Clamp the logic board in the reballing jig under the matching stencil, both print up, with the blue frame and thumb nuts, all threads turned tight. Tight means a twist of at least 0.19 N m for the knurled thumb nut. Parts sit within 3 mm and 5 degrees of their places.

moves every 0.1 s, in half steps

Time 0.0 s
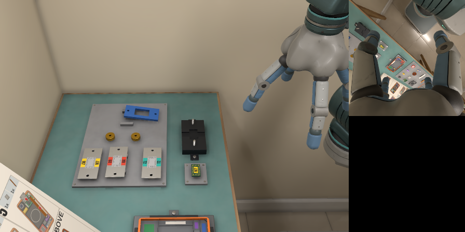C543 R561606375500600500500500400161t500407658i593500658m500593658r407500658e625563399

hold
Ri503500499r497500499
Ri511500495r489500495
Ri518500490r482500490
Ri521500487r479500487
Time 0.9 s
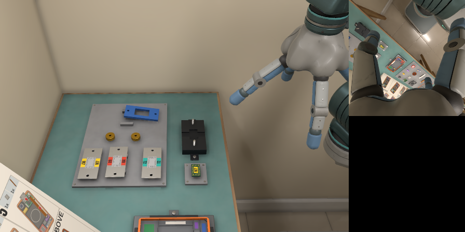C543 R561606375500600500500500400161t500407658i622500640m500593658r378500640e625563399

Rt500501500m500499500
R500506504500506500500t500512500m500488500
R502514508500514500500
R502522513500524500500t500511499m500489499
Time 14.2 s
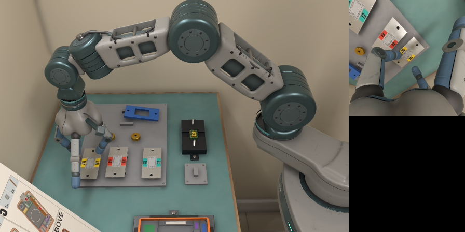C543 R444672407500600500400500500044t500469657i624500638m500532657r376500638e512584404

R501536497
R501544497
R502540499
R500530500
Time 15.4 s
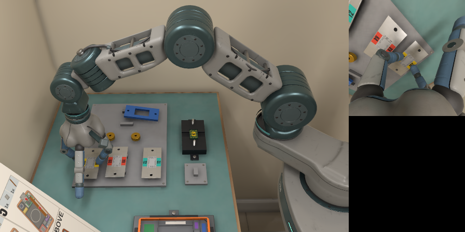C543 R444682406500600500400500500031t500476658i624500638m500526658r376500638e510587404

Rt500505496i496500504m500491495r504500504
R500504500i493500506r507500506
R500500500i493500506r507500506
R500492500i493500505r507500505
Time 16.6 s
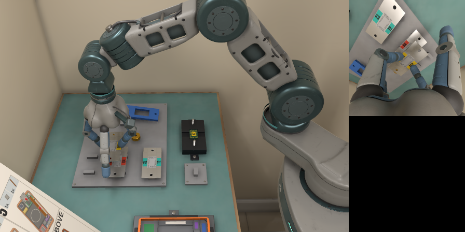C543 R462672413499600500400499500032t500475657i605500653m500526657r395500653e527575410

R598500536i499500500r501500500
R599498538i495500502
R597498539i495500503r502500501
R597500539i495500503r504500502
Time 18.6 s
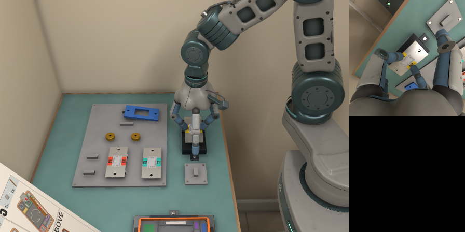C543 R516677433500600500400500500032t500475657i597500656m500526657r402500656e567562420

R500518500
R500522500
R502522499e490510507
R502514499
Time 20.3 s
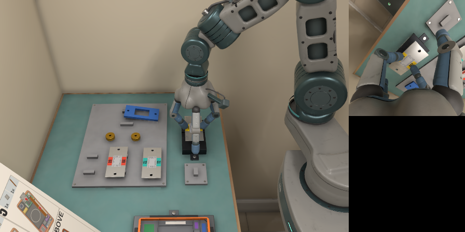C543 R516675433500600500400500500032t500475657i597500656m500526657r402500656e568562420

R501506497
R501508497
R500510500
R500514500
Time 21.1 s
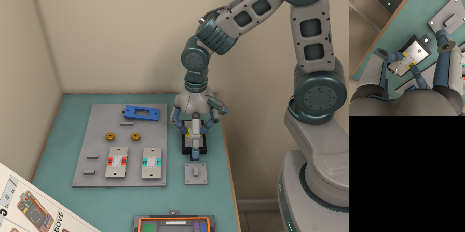C543 R516681433500600500400500500032t500475657i597500656m500526657r402500656e564563421

hold
hold
R500500500
R500490500
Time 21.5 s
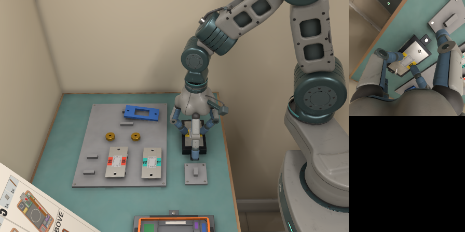C543 R516681433500600500400500500032t500475657i597500656m500526657r402500656e564563421

R500482500
R500478500
R500480500
R500482500
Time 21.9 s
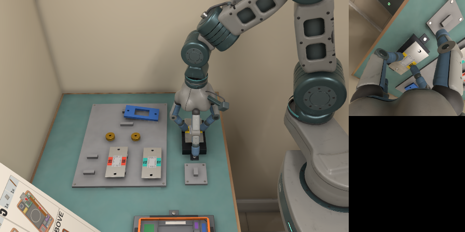C543 R516677433500600500400500500032t500475657i597500656m500526657r402500656e567562420

R500486500
hold
hold
hold
R501504497504498500500
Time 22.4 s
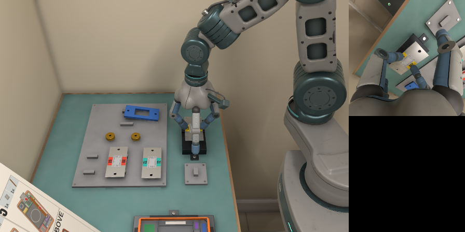C543 R516675433500600500400500500032t500475657i597500656m500526657r402500656e568562420

R501506497510498502500
R501506497510498502500
R502508499
R500514500
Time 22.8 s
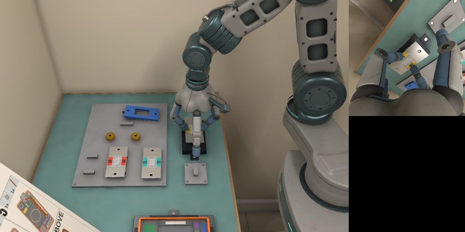C543 R516676433499600505400499499032t500475657i597500656m500526657r402500656e567562418

R500518500
R500522500
R500522500
R500514500
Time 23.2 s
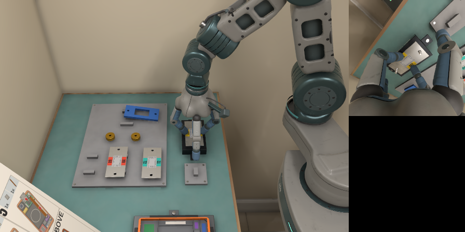C543 R516681433499600505400499499032t500475657i597500656m500526657r402500656e564563419

hold
R500508500
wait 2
R500500500
R500492500
R500484500
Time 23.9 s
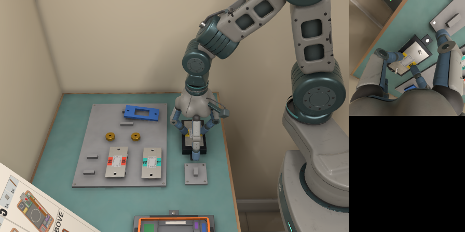C543 R516680433499600505400500499032t500475657i597500656m500526657r402500656e565562419

R500478500
R500478500
R500480500
hold
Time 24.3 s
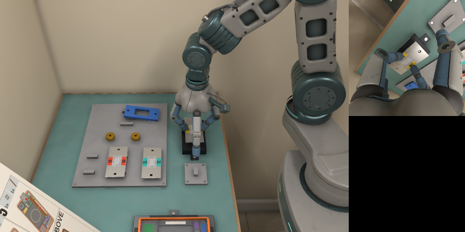C543 R516677433499600505400499499032t500475657i597500656m500526657r402500656e568561418

R500496500
hold
hold
R484484495
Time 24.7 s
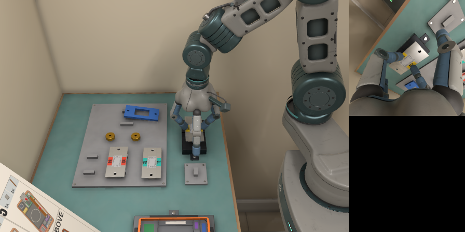C543 R516675433499600505400499499032t500475657i597500656m500526657r402500656e568561418

R464474486
R437480476
R414492467
R401500462
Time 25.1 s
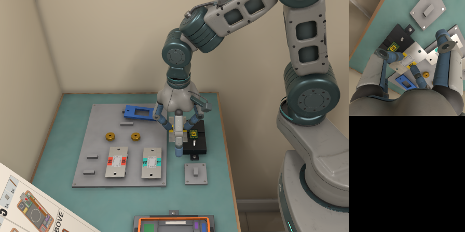C543 R502672428500600505400500499032t500475657i597500656m500526657r402500656e561562416

R401500462500502500500
R404500463
R404500463e425528484
R403500461e427532483
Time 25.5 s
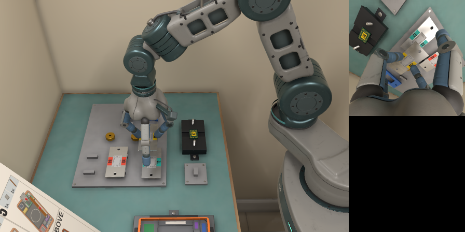C543 R481672420500600505400500500032t500475657i597500656m500526657r402500656e544567413

R404500463
R401500462
R401502462
R403500461
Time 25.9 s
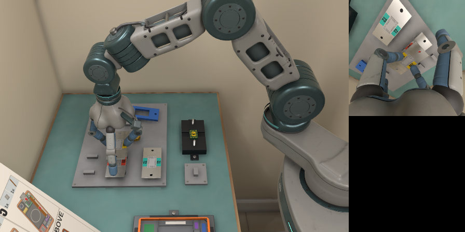C543 R461672412500600505400500500032t500475657i597500656m500526657r402500656e527574408

R406502464
R415512468
R431524474
R459532485
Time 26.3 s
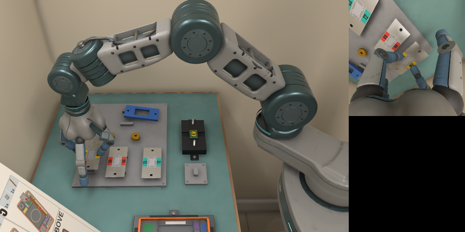C543 R444675406500600505400500500032t500475657i597500656m500526657r402500656e513583402

R486532494
R498520501
hold
hold
hold
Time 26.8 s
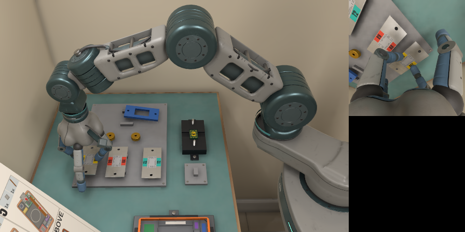C543 R444679406500600505400500500032t500475657i597500656m500526657r402500656e510586401

hold
R503510501
R504518500
R504518498
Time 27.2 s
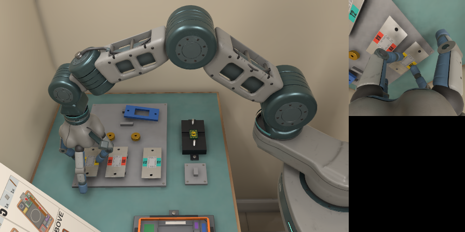C543 R444681406500600505400500500032t500475657i597500656m500526657r402500656e510586402

R500512500
R500506500
hold
hold
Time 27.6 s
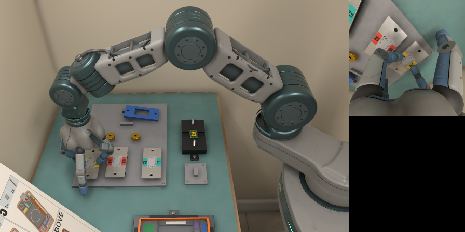C543 R444682406499600505400499500032t500475657i597500656m500526657r402500656e510587402

hold
Rt500505498i503500499m500492497r498500499
Rt500499500i512500494m500498499r488500493
Rt500494501i522500486m500504500r485500491
Rt500492501m500506501r480500487
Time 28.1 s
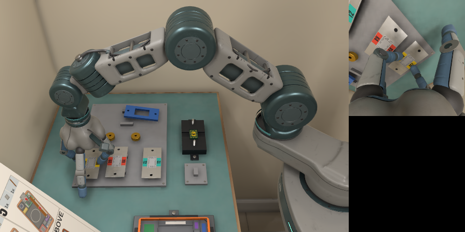C543 R444682406500600505400500500037t500472657i612500648m500527657r390500649e510587402

Ri514500490m500507501
Ri508500494r489500491
Ri506500495m500502500
hold
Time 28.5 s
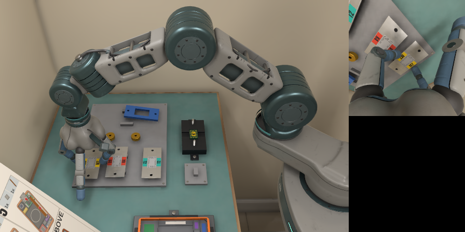C543 R444682406500600505400500500047t500467658i623500639m500533657r377500639e510587402

hold
hold
R500492500
R500480500
R500466500
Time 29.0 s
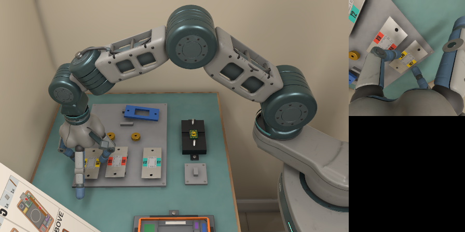C543 R444680406499600505400500500047t500467658i624500638m500533657r376500639e510586402

R500460500
R500468500
hold
hold
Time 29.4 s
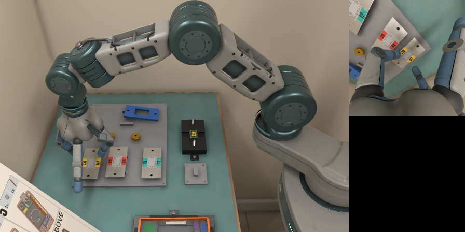C543 R444674406499600505400499500047t500467658i624500638m500533657r376500639e512584401

R500500500
hold
R503498501t500506500m500494500
R519488506t500512500m500488500
R538476514t500512500m500488500
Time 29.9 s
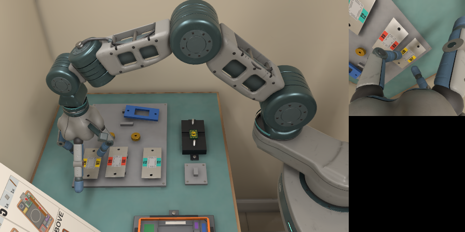C543 R445674406500600505400500500036t500473658i624500638m500528658r376500639e513583402

R567476527497500499500t500503499m500497499e560464531
R592490537t500508496i498500501m500488495r501500501
R606498543t500504500i500500499m500495500r499500499
R607498541497500499500t500508497i498500502m500488495r501500501
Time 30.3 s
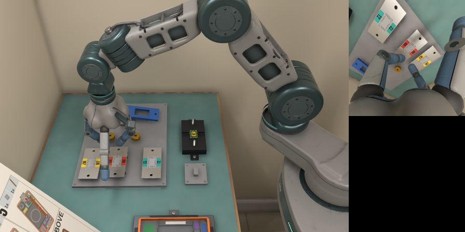C543 R463671413499600504400499500015t500483656i623500639m500517655r377500639e528574408

R606498539t500514492i496500503m500479487r504500503
R605498542497500499500t500501499i500500501m500497499r500500499
R605498542496500497500t500505498i496500503m500492496r502500502
R605498542t500491505i503500498m500512507r497500498
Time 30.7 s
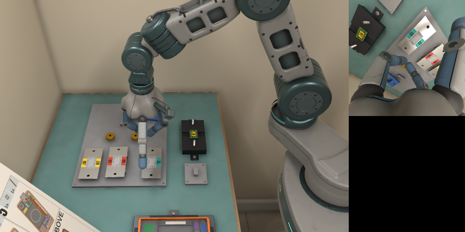C543 R485670421499600502400499499000t500489653i621500640m500507651r378500640e546566414

R605498542t500500501i499500501m500499500r501500502
R605498542497500499500t500496502i503500498m500505503r499500499
R602502539t500505497i497500503m500492496r502500502
R594508536t500495502i502500498m500508504r498500498
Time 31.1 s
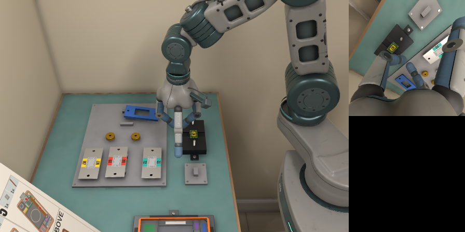C543 R507670429499600501400499499004t500487654i622500640m500509653r378500640e564562417

R563522524499502498500t500500501i501500499m500501501r499500499
R533534513t500504499i498500502m500495498r503500502
R512528505499500498500t500508496i493500506m500489494r507500506
Rt500496503i502500498m500508504r498500498
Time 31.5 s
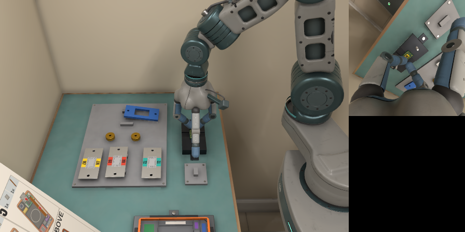C543 R516676433500600500400500500000t500490654i620500642m500506652r380500642e567561419

Rt500493504
Rm500510505
hold
R500508500
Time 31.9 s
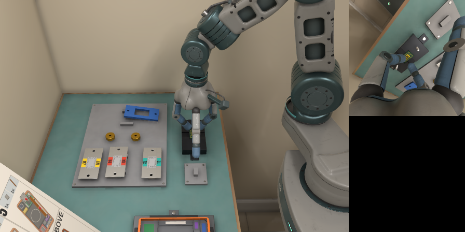C543 R516676433500600500400500500015t500483657i624500638m500516657r376500638e567561419

R498522501e487510509
R498530501
R500526500
R502518499
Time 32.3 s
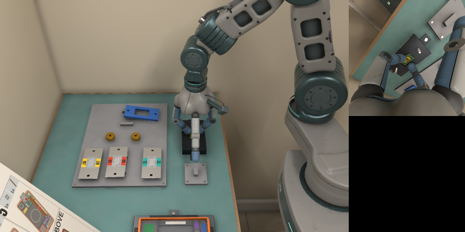C543 R516681433500600500400500500015t500483658i624500638m500517657r376500638e564563421

hold
hold
hold
hold
Rt500505500m500495500
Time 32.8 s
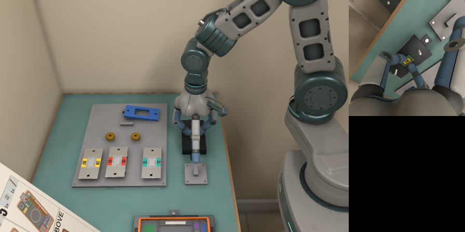C543 R516682433500600500400500500015t500483658i624500638m500517657r376500638e563563421

hold
Rt500501499m500499499
Rt500505497i498500502m500492496r502500502
Rt500507497i493500506m500489495r507500506
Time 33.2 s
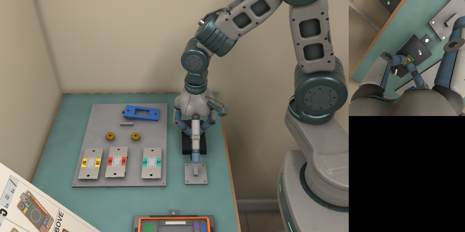C543 R516682433500600500400500500006t500488656i623500639m500512656r377500639e564563421

hold
Ri493500506r507500505
R499502503i493500505r507500505
R499504503i493500505r507500505
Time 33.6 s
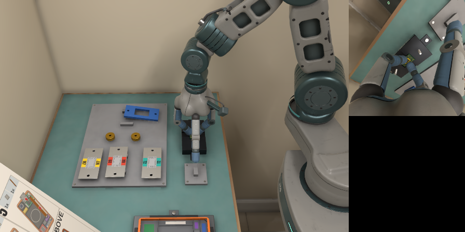C543 R516682433500600500400500500005t500488657i614500646m500512657r386500646e564563421

R499506503i493500505r507500505
Ri493500505r507500505
Ri493500505r507500504
Ri495500503r507500504
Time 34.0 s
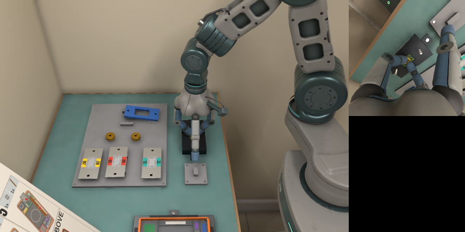C543 R516682433500600500400500500005t500488657i606500652m500512657r394500651e563564421

Ri499500500r508500504
Ri502500499r507500504
Ri501500499m500492496
Rt500499499i505500497m500499498r496500498
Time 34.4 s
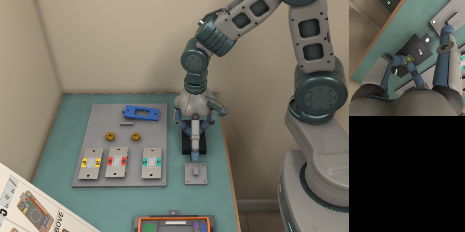C543 R516682433500600500400500500005t500488657i607500652m500512657r401500655e563564421

Rt500488500i509500493m500511500r485500491
Rt500482501i511500492m500519501r479500487
Rt500482501i510500492m500518501r483500488
Rt500490501i510500491r487500490
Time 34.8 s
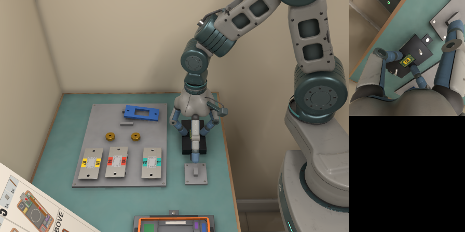C543 R516682433500600500400500500040t500470657i618500643m500528657r381500643e563564421

Rt500497500m500505500
hold
Ri502500499
Ri500500501
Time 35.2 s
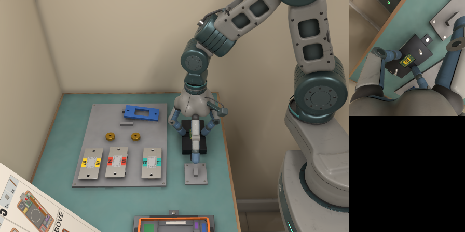C543 R516682433500600500400500500044t500468658i624500638m500531657r376500638e563564421

R500498500i501500500
R500484500
R497466499
R479452493
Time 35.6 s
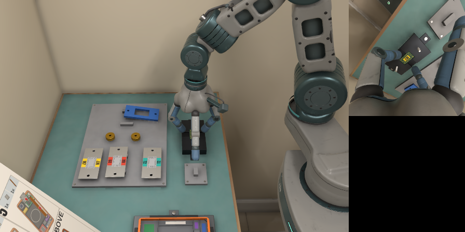C543 R515678433500600500400500500044t500468658i624500638m500531657r376500638e565563421

R456448484
R429464473
R411484464
R400498460
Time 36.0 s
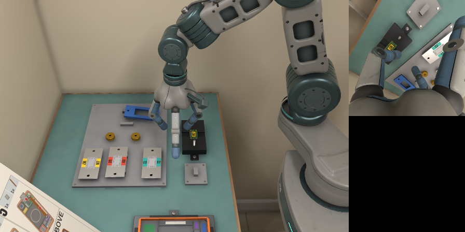C543 R500671427500600500400500500044t500469658i625500638m500531657r376500638e559563418

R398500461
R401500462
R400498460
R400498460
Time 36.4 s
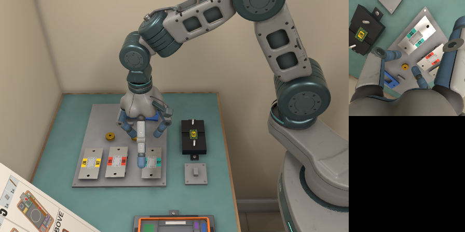C543 R479671420501600500400501500044t500469658i625500638m500531657r376500638e542568414

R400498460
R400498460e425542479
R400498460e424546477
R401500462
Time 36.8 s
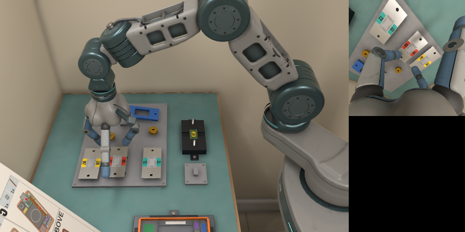C543 R458671412501600500400501500044t500469658i625500638m500531657r376500638e526576410

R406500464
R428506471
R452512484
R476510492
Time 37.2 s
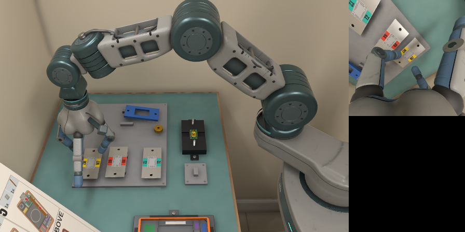C543 R444672407501600500400501500044t500469658i625500638m500531657r376500638e513584405

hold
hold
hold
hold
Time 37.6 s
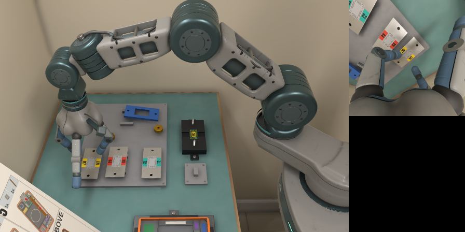C543 R444672407500600500400500500044t500469658i625500638m500531657r376500638e512584404

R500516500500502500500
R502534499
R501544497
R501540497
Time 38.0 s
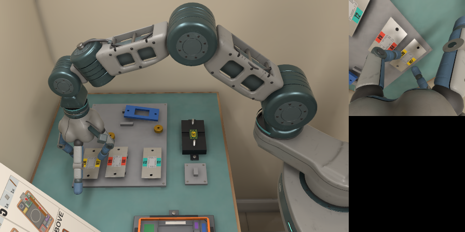C543 R444678406500600500400500501044t500469658i625500638m500531657r376500638e511586404

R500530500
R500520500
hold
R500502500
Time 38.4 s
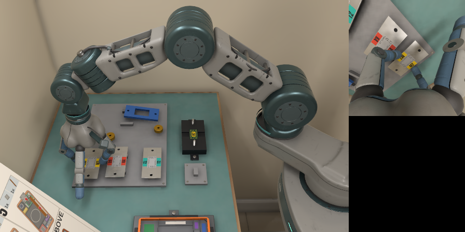C543 R444683406500600500400500501044t500469658i625500638m500531657r376500638e510588404

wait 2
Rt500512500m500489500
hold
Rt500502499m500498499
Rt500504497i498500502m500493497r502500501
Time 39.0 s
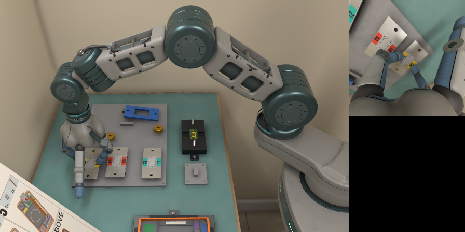C543 R444682406500600500400500501032t500476658i625500638m500526658r376500638e510588404

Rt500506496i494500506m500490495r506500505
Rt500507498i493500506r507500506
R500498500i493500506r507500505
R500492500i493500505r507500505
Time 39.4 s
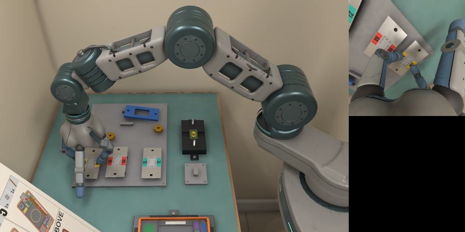C543 R444682406500600500400500501032t500475657i618500644m500526657r383500644e510588404

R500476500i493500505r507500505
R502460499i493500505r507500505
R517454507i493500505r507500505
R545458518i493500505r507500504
